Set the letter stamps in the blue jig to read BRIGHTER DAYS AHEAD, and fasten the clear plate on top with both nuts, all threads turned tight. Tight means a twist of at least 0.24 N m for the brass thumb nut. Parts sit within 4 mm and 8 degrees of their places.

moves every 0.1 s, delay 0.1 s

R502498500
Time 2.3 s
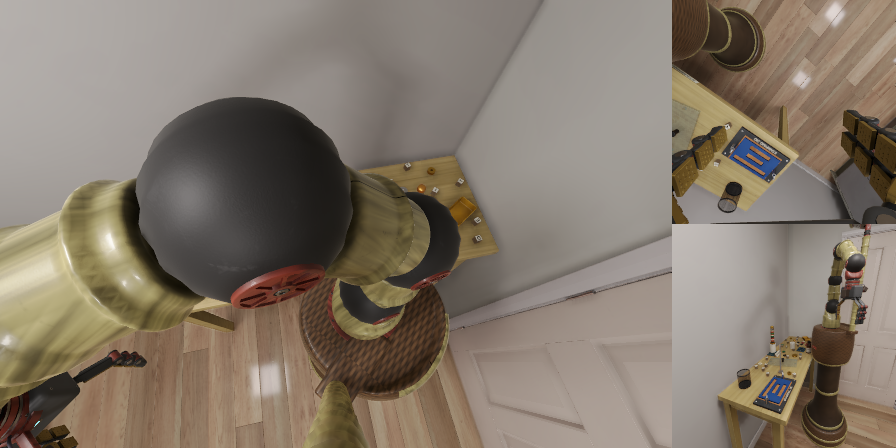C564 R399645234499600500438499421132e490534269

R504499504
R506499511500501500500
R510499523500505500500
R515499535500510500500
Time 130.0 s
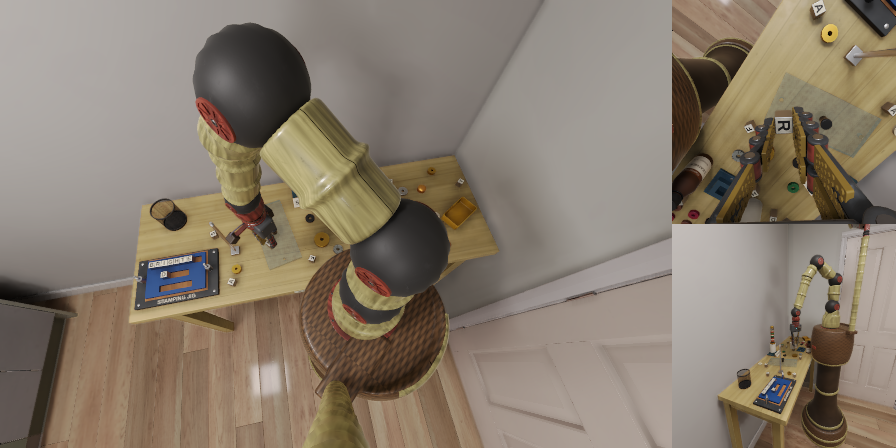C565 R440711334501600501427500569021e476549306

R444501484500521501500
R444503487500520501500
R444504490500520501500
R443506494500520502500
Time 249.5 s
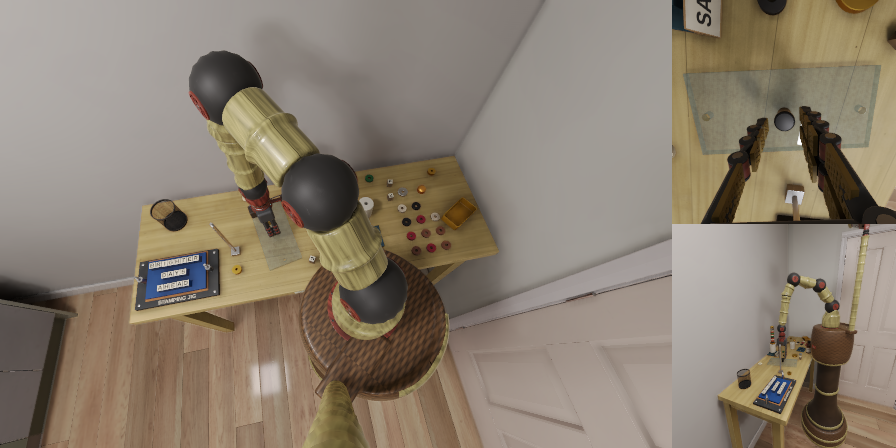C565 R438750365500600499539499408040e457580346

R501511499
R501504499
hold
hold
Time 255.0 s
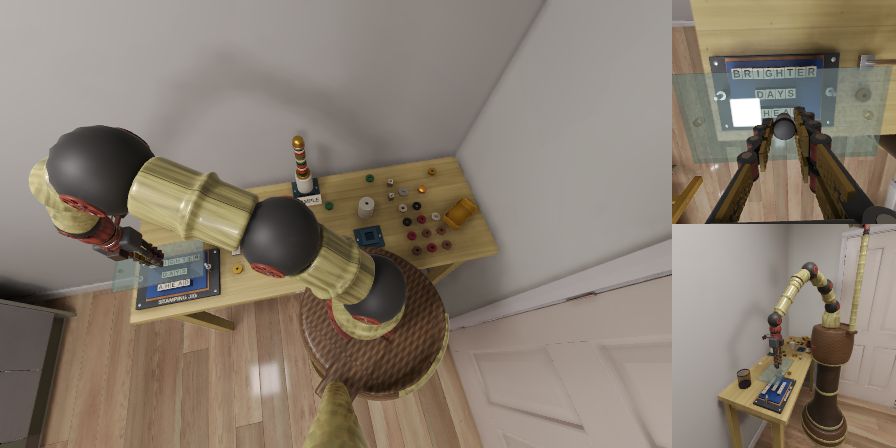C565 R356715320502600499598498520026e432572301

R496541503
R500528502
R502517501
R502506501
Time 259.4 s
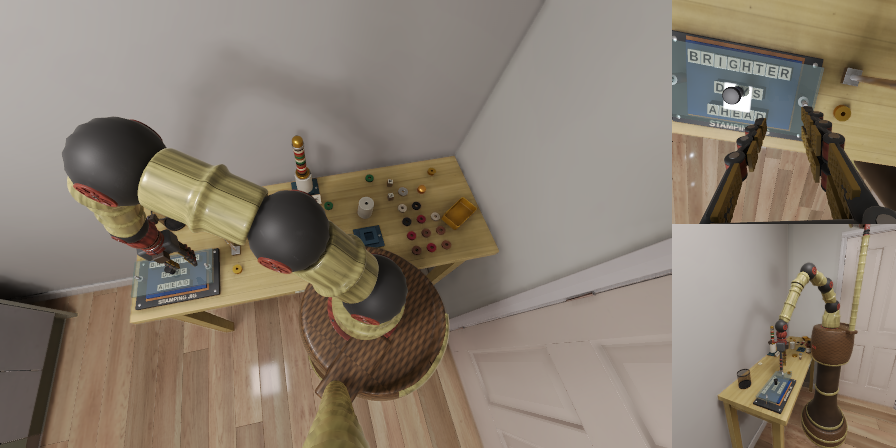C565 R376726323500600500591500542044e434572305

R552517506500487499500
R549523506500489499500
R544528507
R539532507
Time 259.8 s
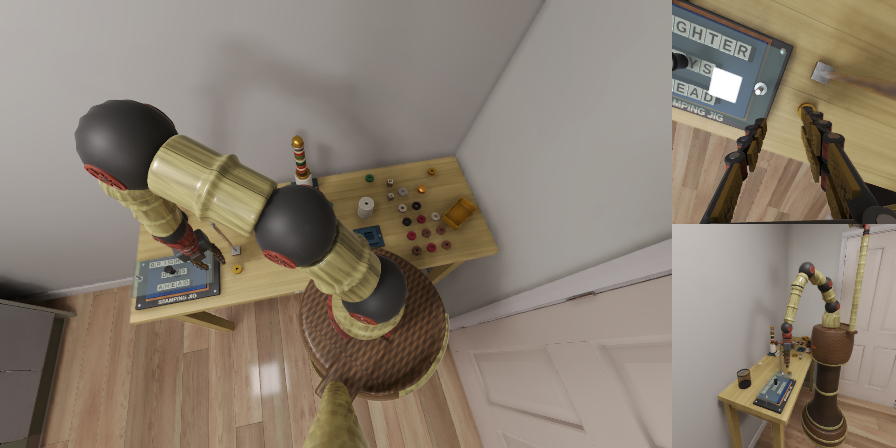C565 R398736326500600500582500558044e438571310

R528533505
R517530504
R508522502
R504513501
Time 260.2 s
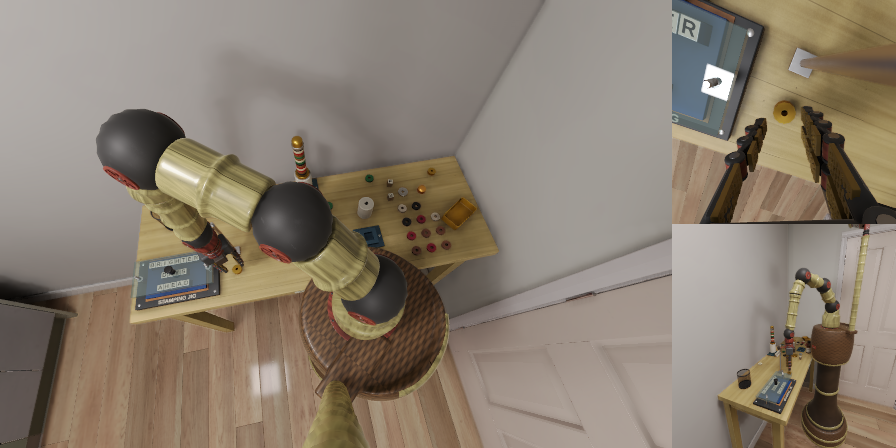C565 R406749327501600500582499558044e435580315

R502505500
hold
hold
hold
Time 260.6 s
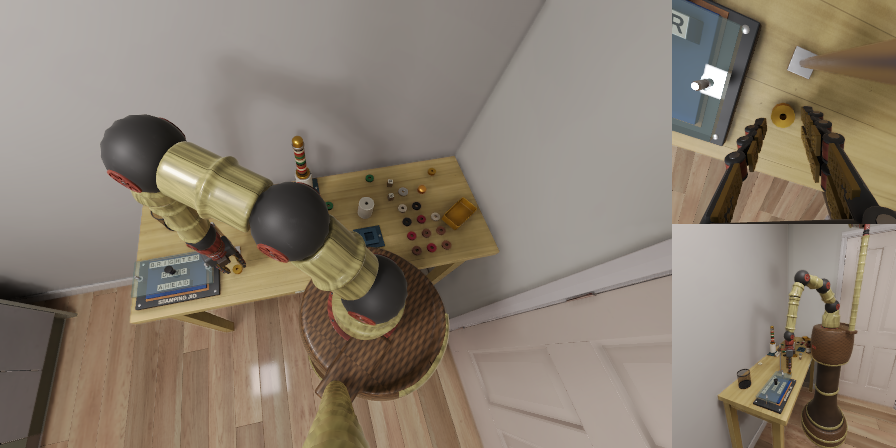C565 R406751327501600500582499558044e434581315

R501500500500497500500
R500502500500495500500
R500505500500491500500
R501506500500488500500
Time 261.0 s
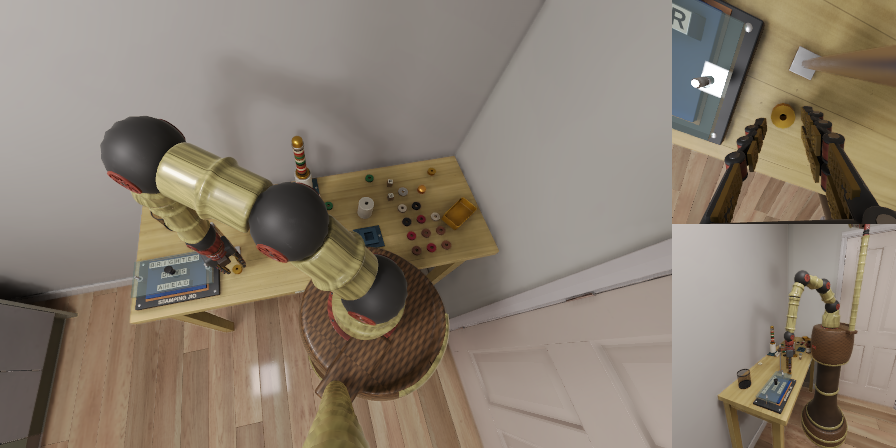C565 R406752327501600501578499563044e433583315

R502507500500487500500
R502507500500488501500
R501508500500491501500
R501509501500495500500
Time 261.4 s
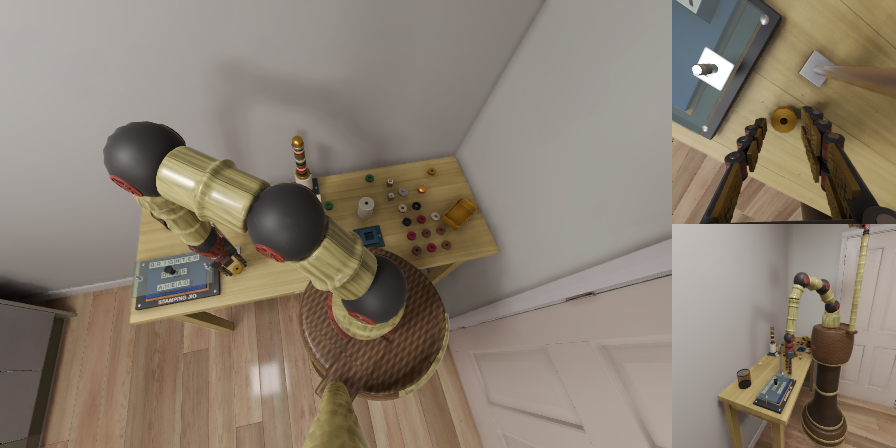C565 R406756327501600501566499575044e432586316

R501509501
R502508500
hold
hold
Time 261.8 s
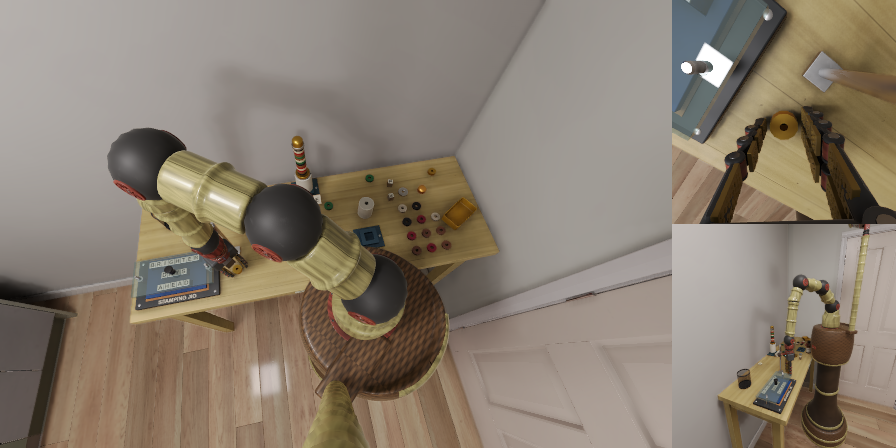C565 R406759327501600501565499576044e431589316

hold
R502498500500500500482
hold
hold
hold
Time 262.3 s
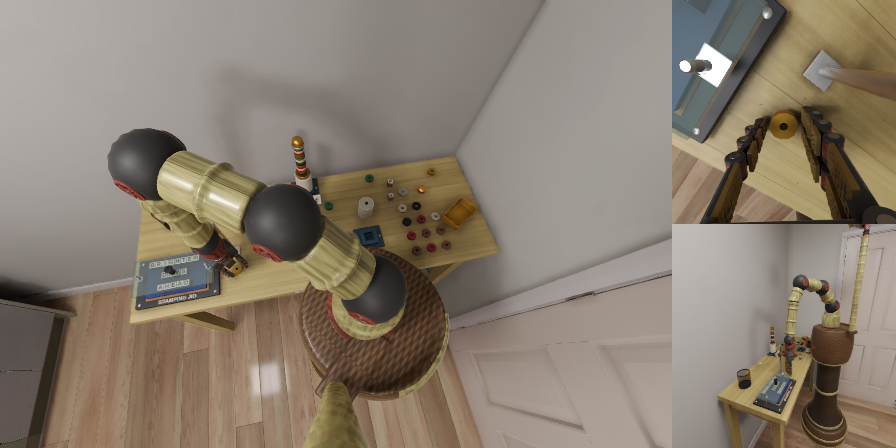C565 R406759327501600501565499576043e431589316

hold
hold
hold
R501499500500500501491
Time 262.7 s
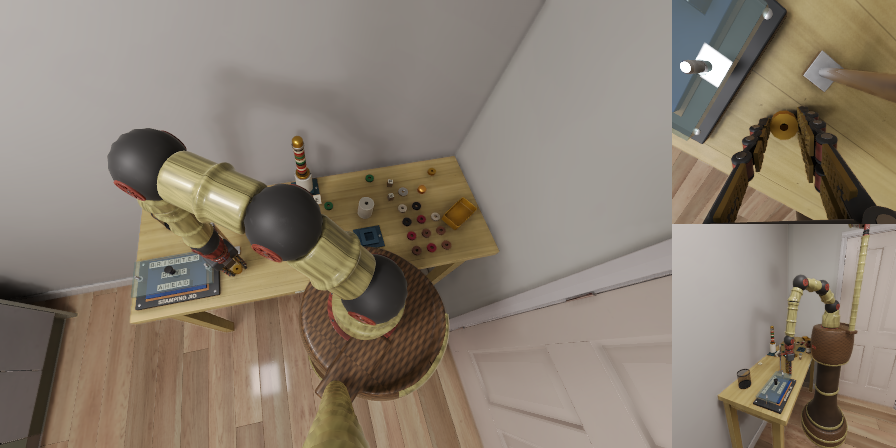C565 R406759327501600501565499576034e431589316

hold
hold
hold
hold
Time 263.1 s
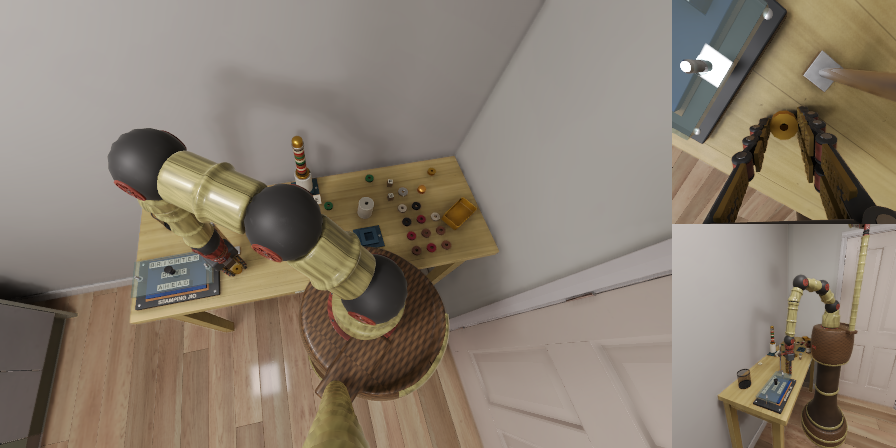C565 R406759327501600501565499576033e430589316

R501491500
R500482500
R493468497
R486459494500499500500
R474454491500497500500
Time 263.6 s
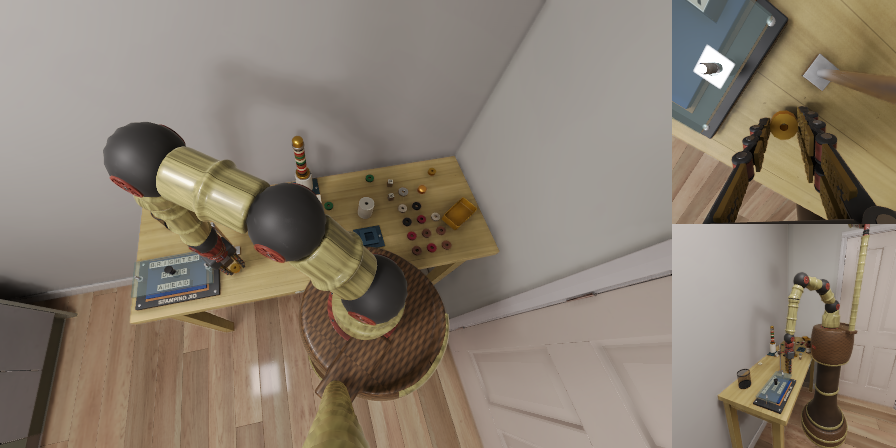C565 R405753327500600501565499576033e433583315

R466456488499495499500
R459460488499495499500
R456463490499495500500
R454466491500494500500
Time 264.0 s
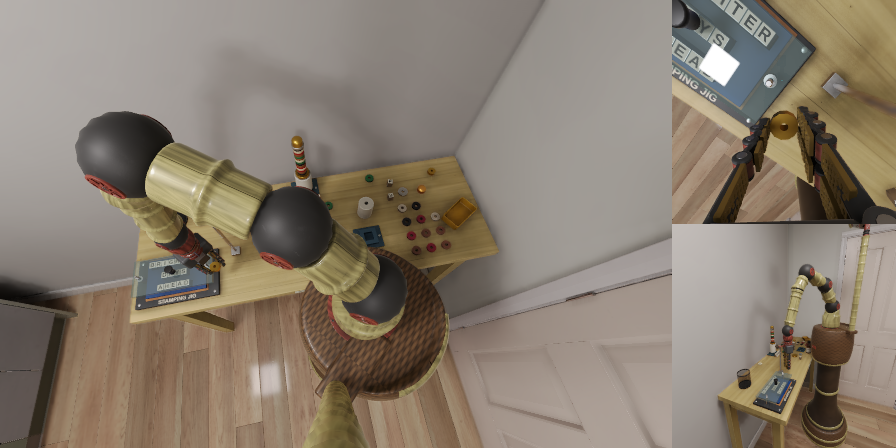C565 R389734322501600501560499580033e435571306

R453469492500494500500
R451473492500495501500
R449475493500495501500
R447478494500494501500
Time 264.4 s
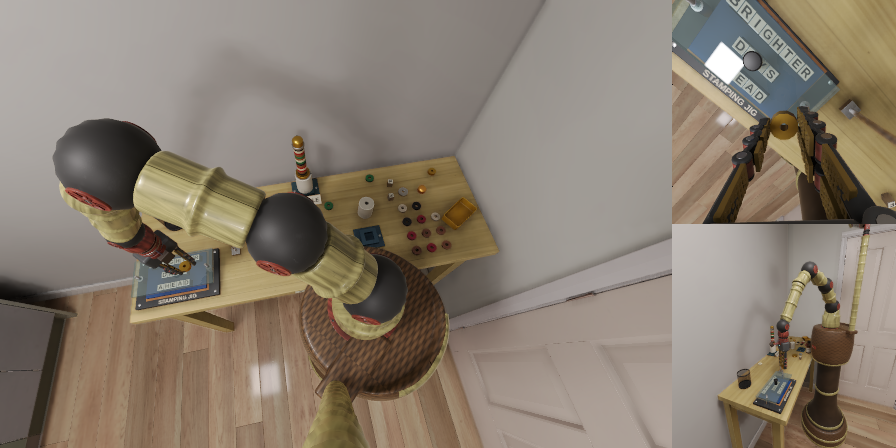C565 R369722319501600501554499584033e432572301

R446482496500494501500
R446488496499495501500
R446494496500495501500
R448505496500495501500
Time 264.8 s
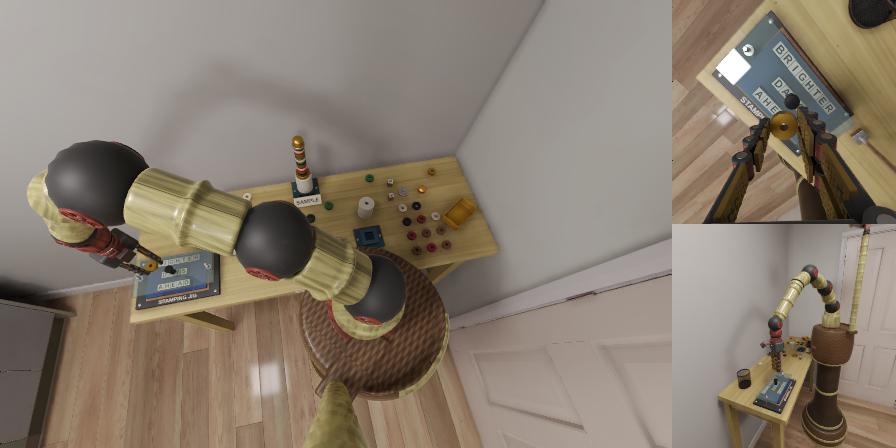C565 R349716317501600501547499588033e427578300

R452516495500495501500
R464525496500495501500
R477528497500496502500
R491522499
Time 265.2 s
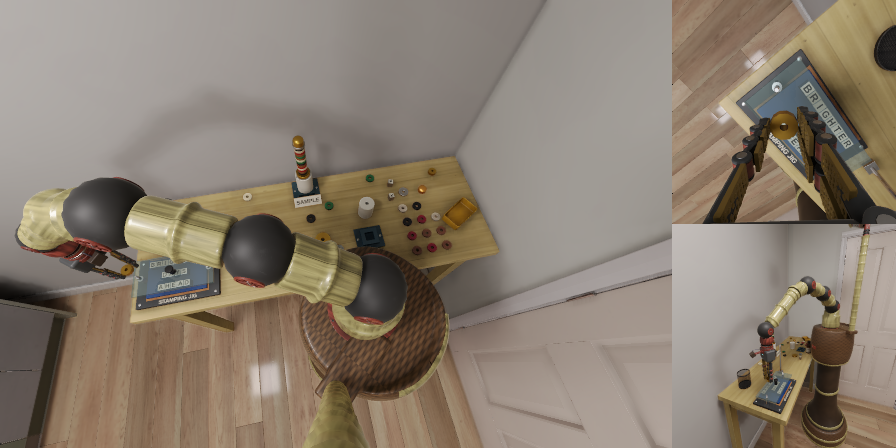C565 R328724315502600501540499592033e416601298

R500514500
R503505501
hold
hold
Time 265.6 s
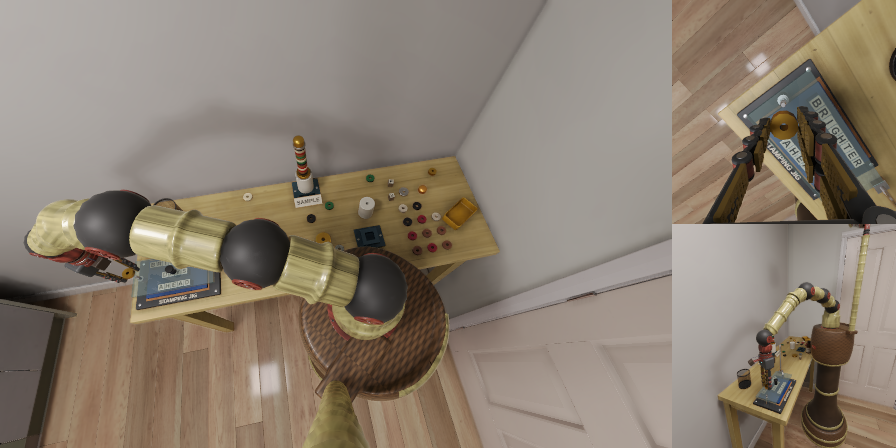C565 R326730315501600500539499592033e415604298

R502499500
R502500500
R500502501
R498507502
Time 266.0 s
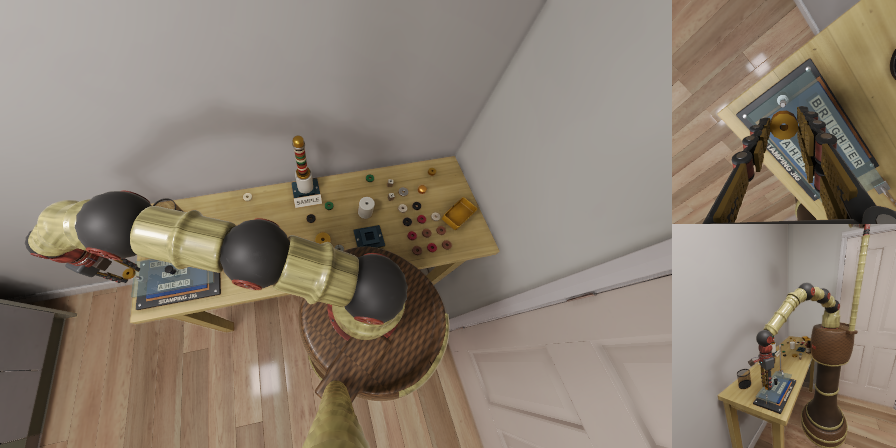C565 R326730315501600501539499592033e415605298

R496514502
R496519502
R498517502
R500511501
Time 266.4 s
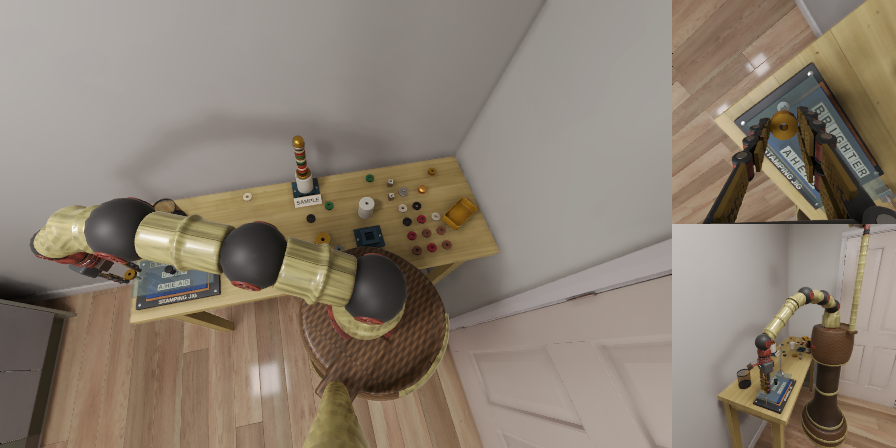C565 R324737315501600500539499592033e413613299

R502505500
R503503500
R502500500
hold
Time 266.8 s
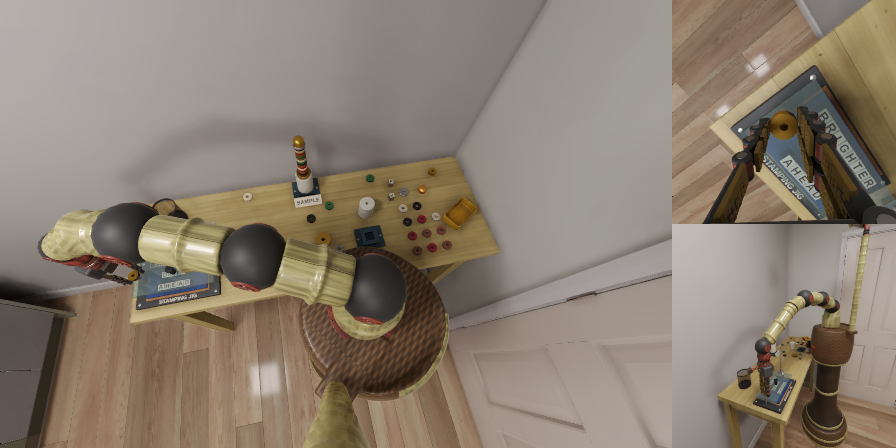C565 R324740316500600501539499592033e412615299

R502498500
hold
hold
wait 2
R503497500
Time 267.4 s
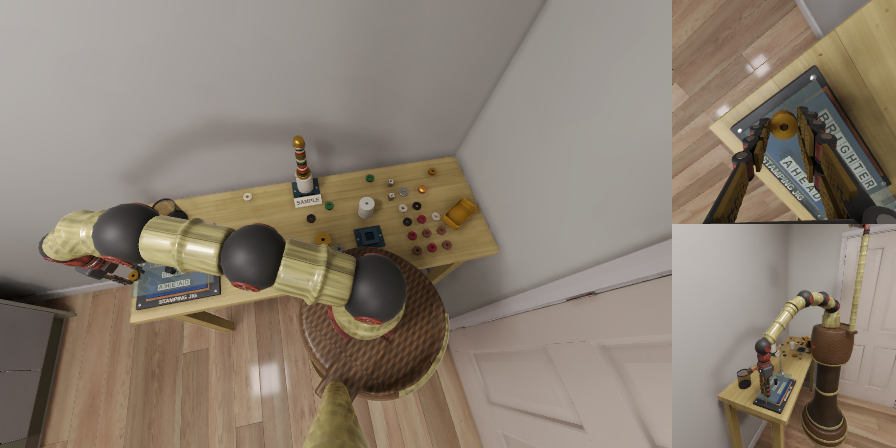C565 R324741316500600501539499592033e412615299

hold
hold
hold
R503501500
R503504500500504500500
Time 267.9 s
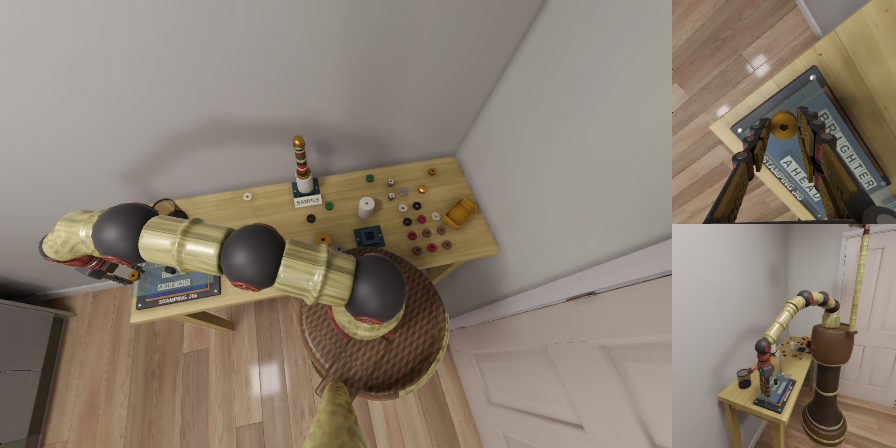C565 R324741316500600501539499592033e413615299

R503503500500523500500
R503500500500544500500
R503499500501556500500
R503499499501559500500
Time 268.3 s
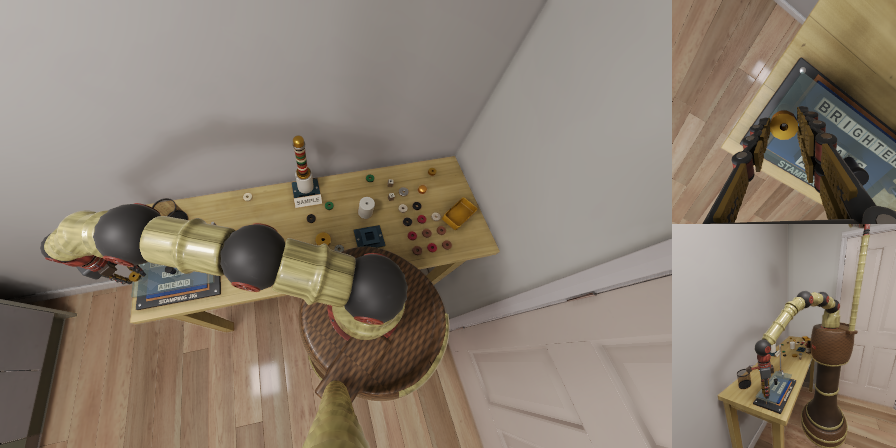C565 R324742316501600500580499561033e412616299

R503499499501559500500
R503499499501559500500
R503499499501559500500
R503499499500558499500
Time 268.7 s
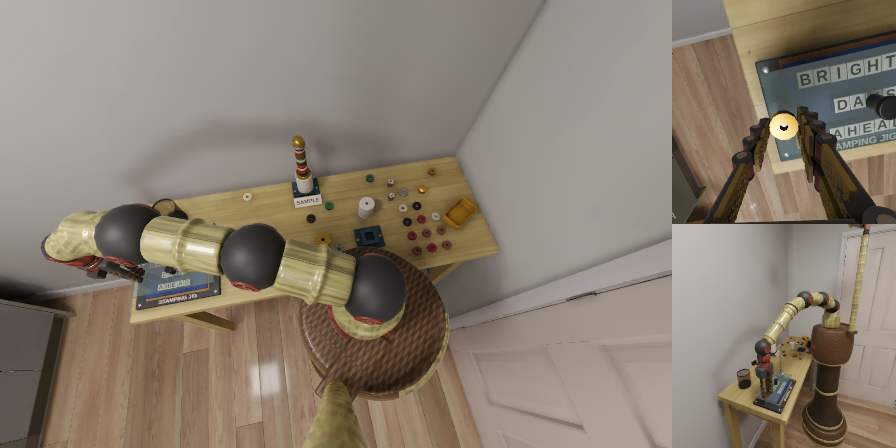C565 R323742315500600500598500481033e412616299

R503499499500558499500
R503499499501559500500
R503499499500559499500
R503499499500559499500
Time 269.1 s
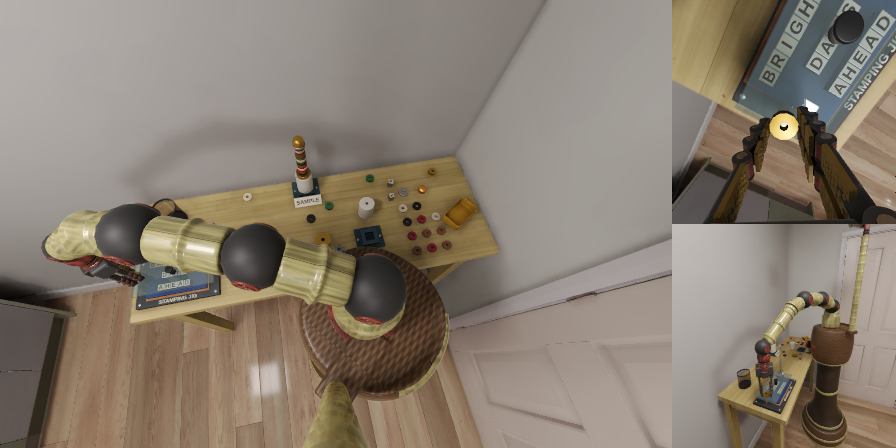C565 R323742315500600499552499415033e412617299

R503499500501558500500
R503499500500558500500
R502499500501559500500
R502499500501559499500
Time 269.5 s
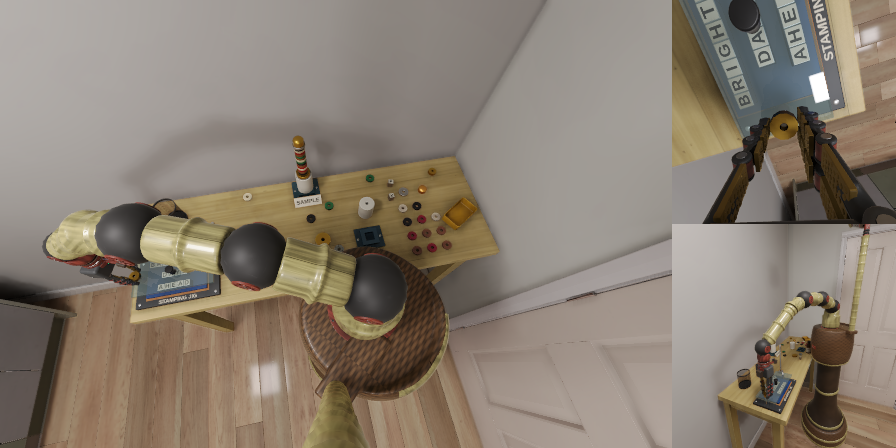C565 R323742316499600499482499402033e413616300

R502499500501559500500
R502499500501558500500
R503499500501558500500
R503499500501559499500
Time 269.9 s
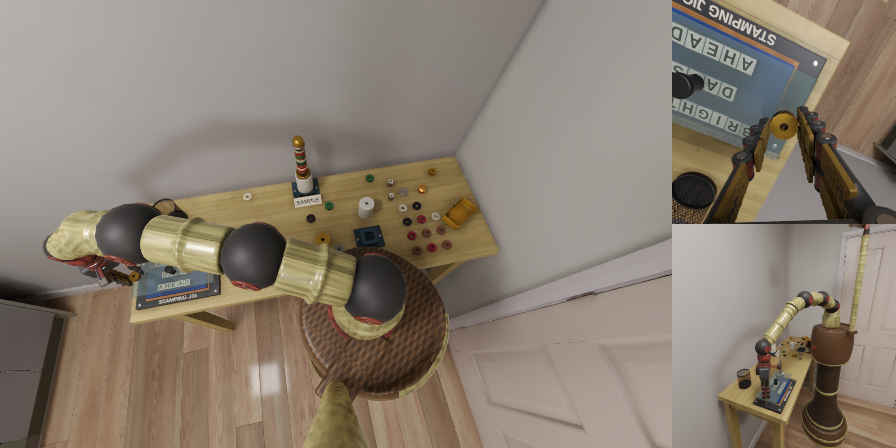C565 R323742316499600499415499447033e412616300

R503499500501559499500
R503499500501559499500
R503499500501558499500e495512499
R503499500501558499500
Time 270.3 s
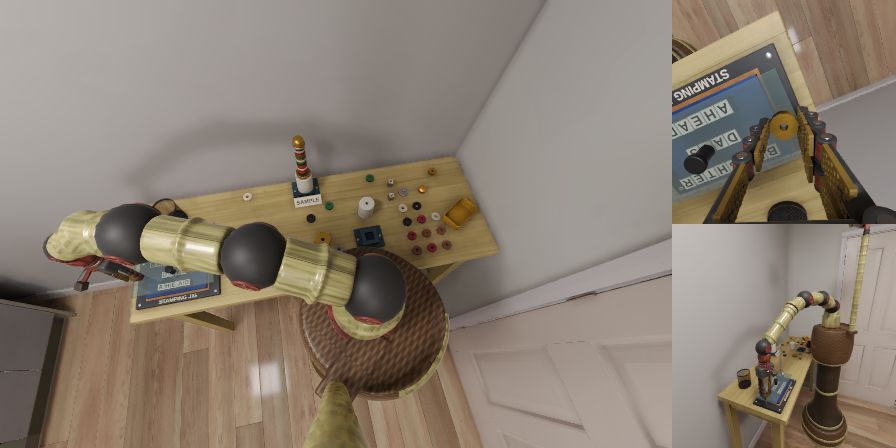C565 R323742316499600500407499537033e412616299

R503499500501559499500
R503499500501559499510
R503499500500559500505
R503499500500555500500
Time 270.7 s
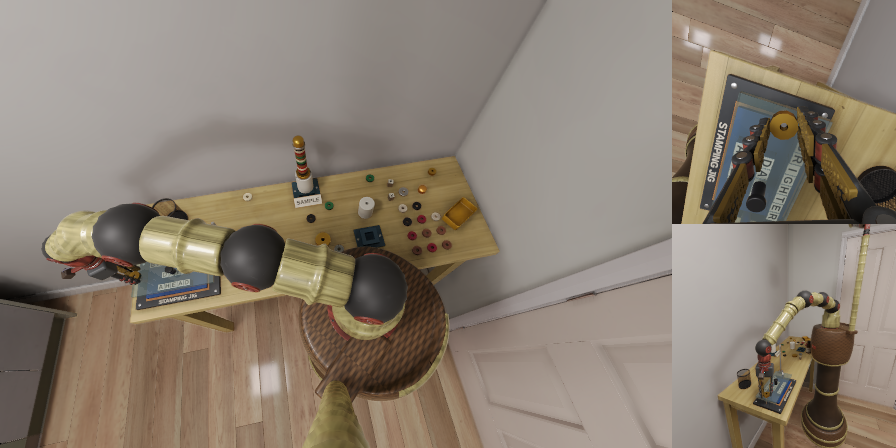C565 R323742316499600501465499594033e412616299

R503499500500536499500
R503499500
hold
hold
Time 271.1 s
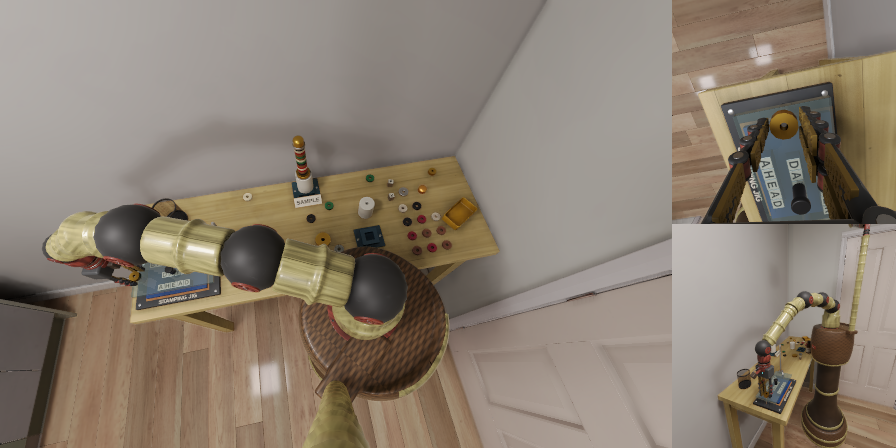C565 R324743316501600500496500600039e412617299

hold
hold
R501497500500477501500
R501497500500454501500
R501497500500442500500
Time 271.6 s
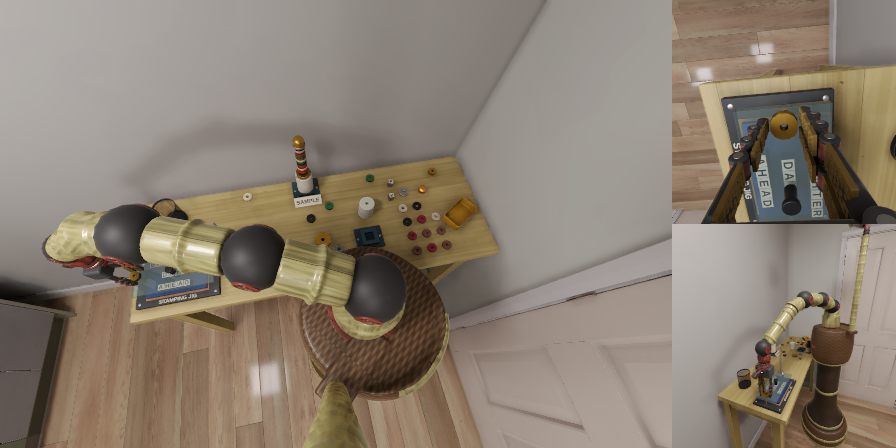C565 R323742316500600501466499594039e412616299

R502498500500442500500
R502498500499441500500
R502497500499441500500
R502497500499441500500
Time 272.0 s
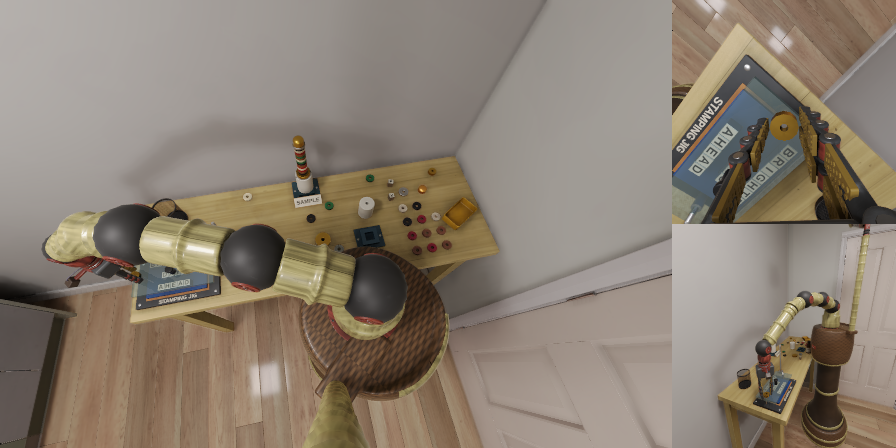C565 R323742316500600500412500547039e412616299

R502498500500442500500
R502498500500442500500
R502498500499441500500
R502498500499441500500
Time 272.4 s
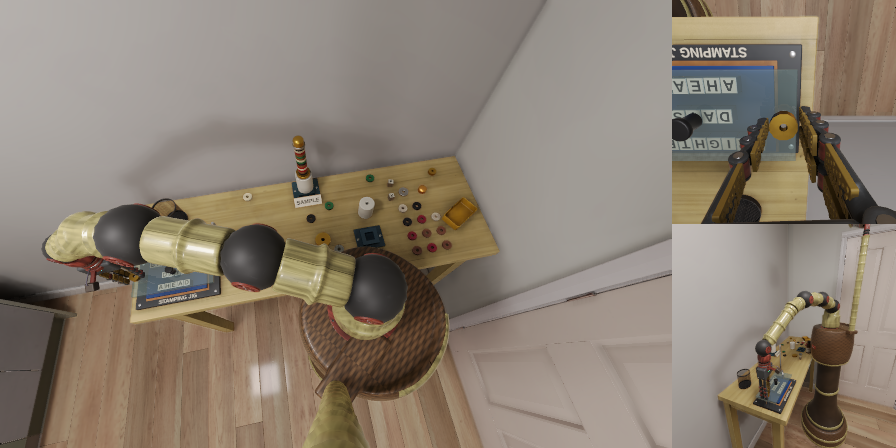C565 R323742316500600500410500457039e412616299

R503498500499442500500
R503498500499442500500
R502497500499441500500
R502498500500441500500
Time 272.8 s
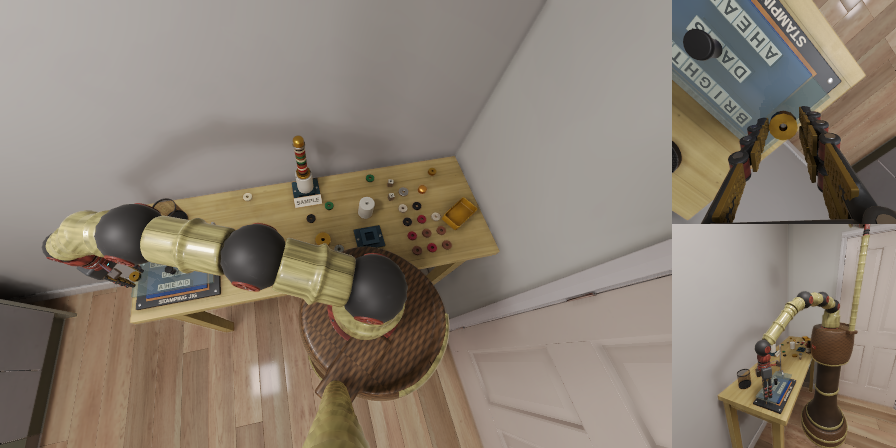C565 R323742316500600499471499404039e412617300

R502498500500441501500
R503498500499442500500
R503497500499442500500
R502498500500441500500
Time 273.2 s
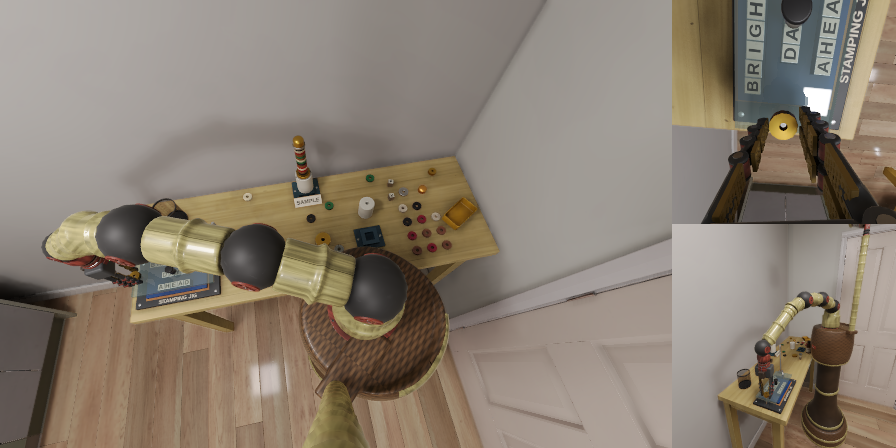C565 R324742316501600499551499414039e412617300

R501498500500441501500
R502498500499442500500
R502497500499442500500
R502497501499441500500
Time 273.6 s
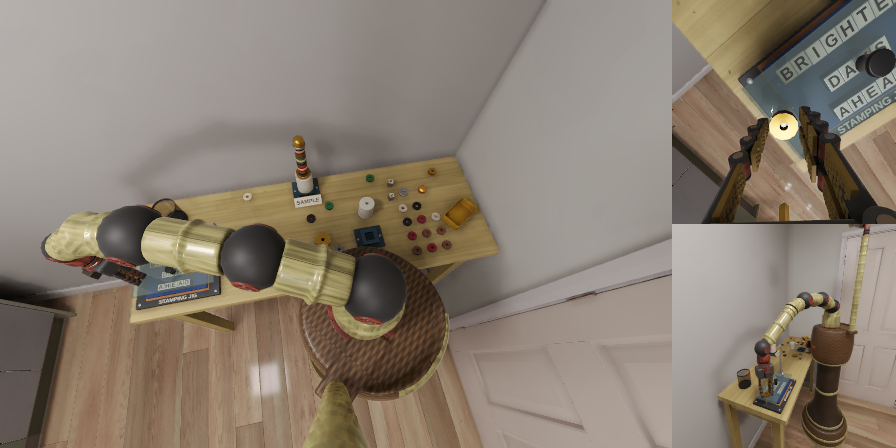C565 R323742316501600499595499470039e412618299

R503498500500441501500
R503498500500441501500
R503498499500442500490
R502497500499442500500
